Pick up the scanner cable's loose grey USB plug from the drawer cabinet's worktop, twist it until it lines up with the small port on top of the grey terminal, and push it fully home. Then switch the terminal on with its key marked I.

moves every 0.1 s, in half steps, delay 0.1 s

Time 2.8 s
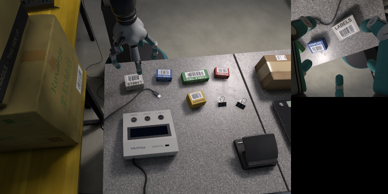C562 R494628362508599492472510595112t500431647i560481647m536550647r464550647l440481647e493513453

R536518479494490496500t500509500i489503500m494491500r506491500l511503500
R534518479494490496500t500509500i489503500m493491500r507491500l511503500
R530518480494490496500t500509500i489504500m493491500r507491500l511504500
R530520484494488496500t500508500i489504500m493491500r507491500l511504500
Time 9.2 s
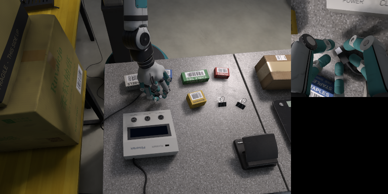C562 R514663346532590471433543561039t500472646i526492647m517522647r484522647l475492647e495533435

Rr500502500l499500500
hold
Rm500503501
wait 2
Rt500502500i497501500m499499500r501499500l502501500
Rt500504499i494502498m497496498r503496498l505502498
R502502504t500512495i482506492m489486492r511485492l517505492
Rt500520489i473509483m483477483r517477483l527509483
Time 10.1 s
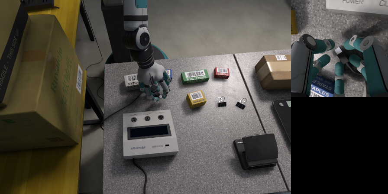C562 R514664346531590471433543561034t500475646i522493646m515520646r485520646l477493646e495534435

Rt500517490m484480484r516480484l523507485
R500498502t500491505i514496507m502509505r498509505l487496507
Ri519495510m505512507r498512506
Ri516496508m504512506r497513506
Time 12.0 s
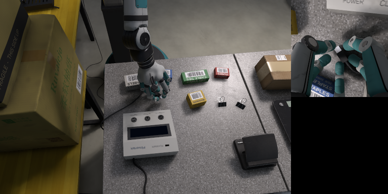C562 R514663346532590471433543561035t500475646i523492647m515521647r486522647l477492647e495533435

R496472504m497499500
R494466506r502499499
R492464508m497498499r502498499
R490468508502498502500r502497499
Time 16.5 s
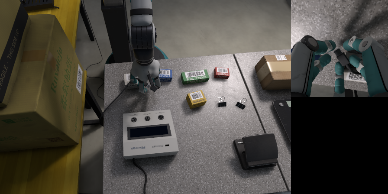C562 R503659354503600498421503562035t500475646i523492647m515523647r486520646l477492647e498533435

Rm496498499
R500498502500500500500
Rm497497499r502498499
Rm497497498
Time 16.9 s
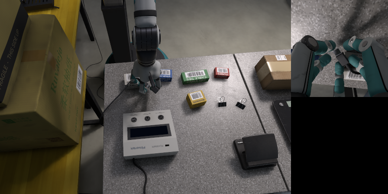C562 R502659354500600500422500562034t500475646i523492647m514521647r485520647l477492647e499534435

hold
Rr503499499
hold
hold
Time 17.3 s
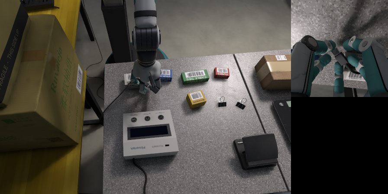C562 R503659354500600500422500562032t500475646i523492647m514520646r485519647l477492647e499534435

Rr504500499
Rt500501500i498501500m498500500r503500499l501500500
Rt500504500i495502500m500501500r501500500l505501500
Rt500505500
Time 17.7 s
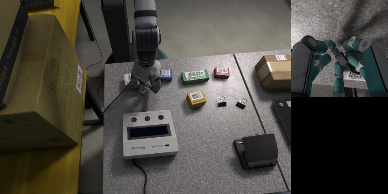C562 R503659354500600500422500562032t500477646i522493647m515520647r485519647l478493647e499534435

Rt500504498i493502496m495494497r505495497l506502497
Rt500511493i482506488m487483489r513484489l517506489
Rt500519488i474509480m481474480r519475480l526509481
Rt500519487i476508481m480476479r520476479l524508481
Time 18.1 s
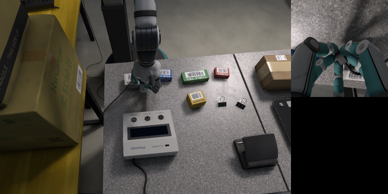C562 R503659354500600500422500562017t500485643i513497642m513511643r486511643l486496642e499534435

Rt500516488i475507480m480481481r521481480l525507480
Rt500516489i476506482m481484484r520484483l525506481
Ri475506482
Ri475505481m481484483r520485483
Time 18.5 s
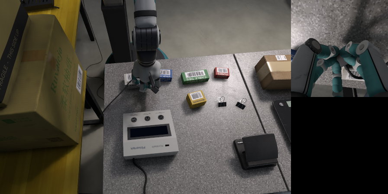C562 R503659354500600500422500562013t500486642i512497641m511509642r488508641l487496641e499534435

Rm482484483r520486484l525505481
Rt500515490m482486485r519488486l523505484
Rt500514490i476505483r518489488l522504485
Rt500513490i479504485r518490488l521504485
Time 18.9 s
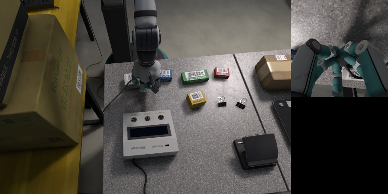C562 R503659354500600500422500562013t500486642i511496641m512510643r488508641l488496641e499534435

Rt500512491i481507486m483484483r516486486l519507486
Rt500512492i481507486r516487487l518507487
Rt500511492m482485483
hold
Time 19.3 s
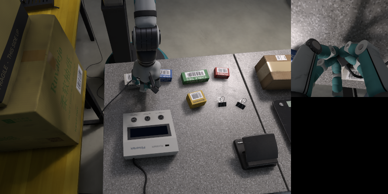C562 R503659354500600500422500562014t500486642i511496641m514509644r488507641l489496641e499534435

hold
hold
Rt500507495
Ri480507485m481484483
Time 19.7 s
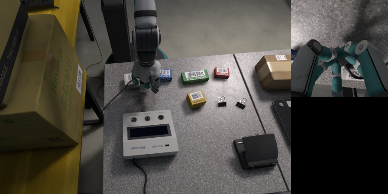C562 R503659354500600500422500562010t500492638i512496642m514509644r488506641l489495641e499534435

Rm481484482r517488487l518509486
hold
hold
R506496500500500498500t500503498i489503493m490491492r509494494l509505494
R510492498498500496500t500500501i499500500m500499500r500499500l501500500
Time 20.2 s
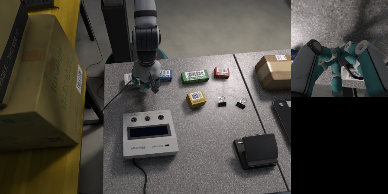C562 R503659354501600500422501562010t500492638i512496642m514509644r488506641l489495641e499534435

R510492496496500496500t500501500i501500500m499500500r499500500l499500500
R508492496494500492500t500501500i500500499m499500500r501500500l500500499
R504492500488500484500t500501499i499500499m498499499r501499499
R496492506482500476500i499500500
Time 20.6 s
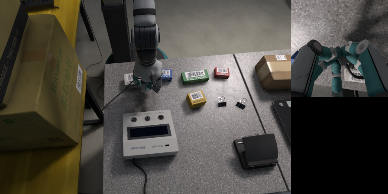C562 R505658352508600494422510562013t500491639i513496642m516511645r487507641l488493641e498532436

R492494510478502472500
R492494508478502472500m497498498r502498499
R494496508478502472500
R494496508478502474500
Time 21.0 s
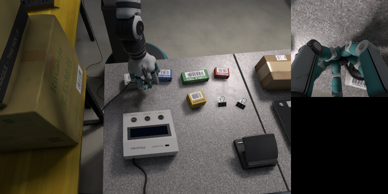C562 R504657353528594478427535559013t500491639i513496642m515511645r486507642l487493642e491527440

R496498506484500480500m497498497r503498498l502501499
R500500502488500486500m496497497
R502504502490500488500
R502504502492500488500r504497498
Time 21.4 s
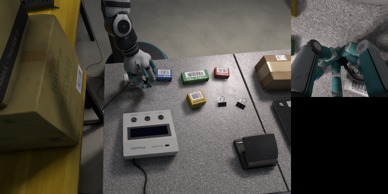C562 R504657354538587468433550555012t500491639i513496642m515510644r486507641l487493642e487526441

Rm496497498
hold
R502498502m495497498r504497497
Rr505497497
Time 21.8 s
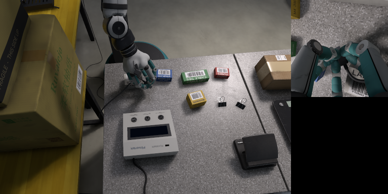C562 R503657353541585467434553554012t500491639i513496642m515510644r487507641l487493642e486527440

Rt500488508i508498504m496506502r503509504l492500505
R502498502t500492507m498508502r503508505l495501505
R502496500t500494506m498507502l497502504
R504496500t500501502r504501502l502502502
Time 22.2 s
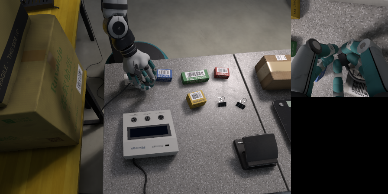C562 R504657353541585467434553554024t500483646i519494646m516517647r487514646l482494647e486527440

R504496502t500501499i497501499m495497498r504499498l502501498
R502496502t500503497i492502496m492492495r506495495l506502495
Rt500505496i489503495m489489493r508492493l509503494
Rl507502496
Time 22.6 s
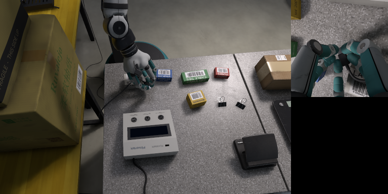C562 R504657353541585467434553554017t500486644i513496643m515513645r487511644l488496643e487526440

hold
hold
Rt500496502i505499502m496502500r504503500l495499502
hold
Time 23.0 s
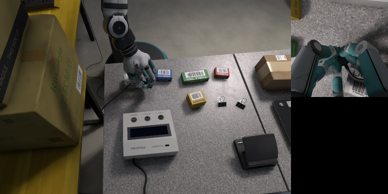C562 R504657353541585467434553554016t500487644i512496642m514512645r487510644l489496642e487526440

hold
Rt500501499i499500499m493498497r506499498l501500499
Rt500505498i493502497m490494495r509494496l507502497
Rt500505498
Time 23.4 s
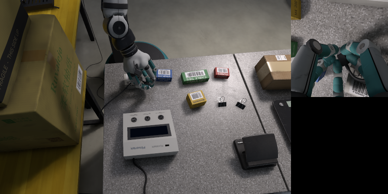C562 R504657353541585467434553554018t500486644i513496643m514513645r487511645l487496643e487526440

hold
Rt500500499i499500500m492497497r507498497l501500500
Rt500496502i505498502m496502500r504503500l495499502
R506494500500496500500
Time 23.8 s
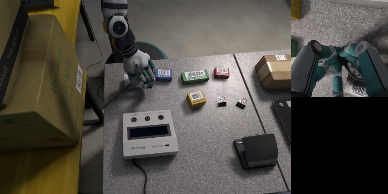C562 R504657353541585467434553554017t500486644i512496643m514512645r487511645l489496643e487526440

R514478492500484502500r504502499
R522464486500474506500t500502498i497501498m492496496r507497496l503501498
R524458484502470506500t500505497i493503496m490493494r509494495l507502496
R524462484504468506500l506502497
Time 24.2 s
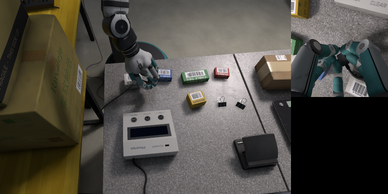C562 R507652351543586473426551545018t500486644i514495643m514513645r487512644l487496643e488526440

R522474482504466510500i496501498m491495495
R520484480504466514500t500497502i503499502m494500499r505501500l498499502
R518486480504466514500t500496503i505498503m496502500r504503501l496499503
R518486480504468514500t500497502r504502500l496499502
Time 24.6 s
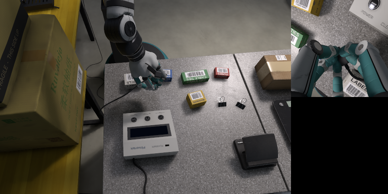C562 R512647346540591489412542523018t500485645i513496643m515513646r486511645l488496644e491531437

R516486482502468514500t500502499i498501499m492497497r507497497l502501499
R518486482502468514500t500505497i493502496m490493494r509494494l506502496
R518486482500466514500
R518486480500466514500i496501498r509496496
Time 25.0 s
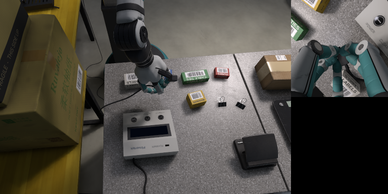C562 R515644342532595499405532500015t500488643i512496642m514512645r487510644l489496642e495537433

R518488482498468514500t500497501i502499501m494499498r505501499l498500501
R518488482498468514500t500496502i504499502m496501499r504503500l496499502
R518486482496466514500r504503500l496499502
R516488482496466514500t500500501i501500500m494498497r506500498l499500500
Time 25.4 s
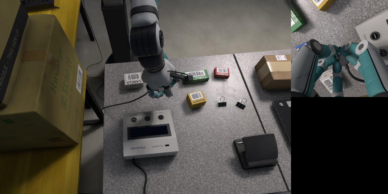C562 R518642338522597505405523479019t500485644i514495643m514514646r486511645l487495643e499542430

R516486482494468514500t500504498i495502497m491493495r509496496l505502497
R516488482494468514500t500505497i494502497r509495496l506502497
R516488484494466512500t500504498i494502498m490492495r509495496l506502498
R516488484492466512500t500502499i497501499m491494495r508497497l503501499
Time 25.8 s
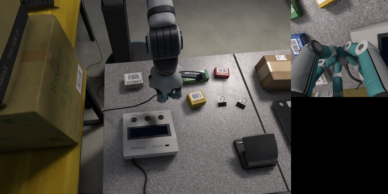C562 R521639333510599505413511452016t500488643i512496642m514513645r487509644l489496642e504549428

R514486484490468512500t500497502i503499502m495500499r504503500l496499502
R514488482490468512500
R506494476490468512500
R500500470488470512500t500501500i500501500m494496497r507499499l501501500
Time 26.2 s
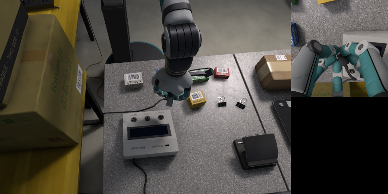C562 R523637328500600499427500432019t500485645i514495644m514516646r486511645l486495644e508552427

R497504468486470512500t500504498i494502497m491491494r510495496l506502497
R497502468486470512500t500505497r510495495l507503496
R497504468486470510500t500504498i493502497m490490494r510495496l506503497
R495502466484470508500r510496496l505502498
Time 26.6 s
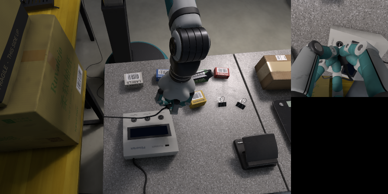C562 R522639320493599489445487418015t500488643i512496643m514514646r487508644l489496643e510556426

R495502468484470508500
R495502468484470508500
R495504468482470508500
R493504468482470506500t500502499i496502498m491493495r509497496l503502498
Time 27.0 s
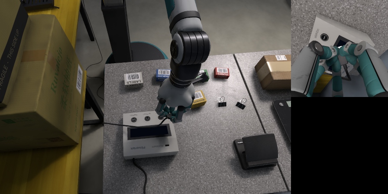C562 R521640312491596475466474410015t500488644i511496643m513513646r487508645l490496643e510556426

R493502468482470504500t500497501i503500501m495499498r505503499l497500501
R493502468482470504500r505503500
R493502466482470502500t500498501
R493502466482470502500t500502499i499501499m493495496r508500498l501501499
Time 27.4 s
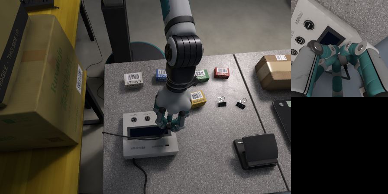C562 R520641304495592461488461409019t500486645i514496644m514515647r486510645l488495644e508556425

R493504466482470500500t500505497i494502496m491491493r510496495l506503496
R496504470484472500500i493502496m490490493r511495494
R496500484490484500500t500503499i495502498m491492494r510497496l504502498
Rt500497502i502500502m495498499r505503500l497500502
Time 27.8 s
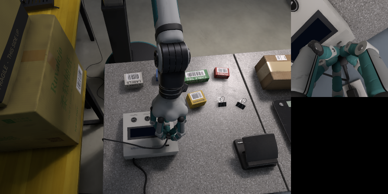C562 R519642297503588452505452412015t500488643i512496643m513513646r487508644l490496643e505558425

R502496504
R502498504t500498501m495498498
Rt500502499i498500499m493494496r508499498l502501499
Rt500505497i494502496m490490493r510495495l506503496
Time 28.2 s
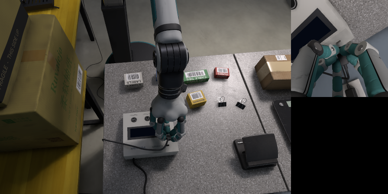C562 R519641297503588452505452413018t500486645i513496644m514515647r486509645l488495644e505557425

Rt500505497l507503496
Rt500503499i496502498m491493495r509497497l504502498
Rt500498502i502500501m495498498r506503500l498500502
hold
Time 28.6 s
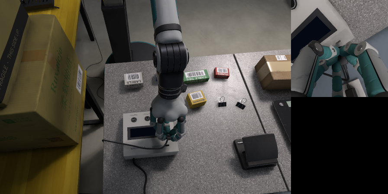C562 R519642297503588452505452413016t500488644i512496644m514514647r486509645l489496644e505557425

Rr506502499l498500501
Rt500497502i504499503m496499500r502503502l496499503
Rm495499499r503503501l497500502
Rt500499501i503499502m496500499r505504501
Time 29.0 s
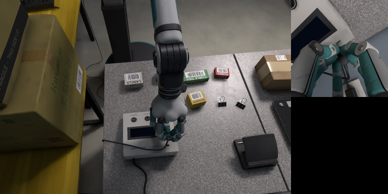C562 R519642297503588452505452413020t500485646i514495645m514515648r486510646l486495646e506557425

R500500500500498496500t500504500i498501501m497500499r507500500l503501500
R498504496500494490500t500506500i495501500r508499500l504502500
R496506494500492488500t500506500i495502500r507498500l505502500
R494506492500490488500t500506500i494502500r508497499l505502500
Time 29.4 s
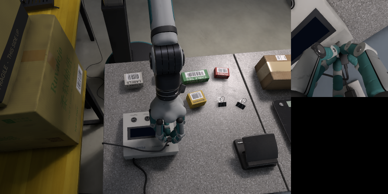C562 R519642296508587452505452413018t500488647i513496647m515518648r488510648l487496647e504559424

R496506494500490488500t500506499i494502499r508496498l506502499
R498506492498492488500t500506499i493502500r509495499l508503501
R496506494498492488500i491502501r509494501l508503501
R496504494498492488500t500505497i492501498m493494496r509493497l509503497
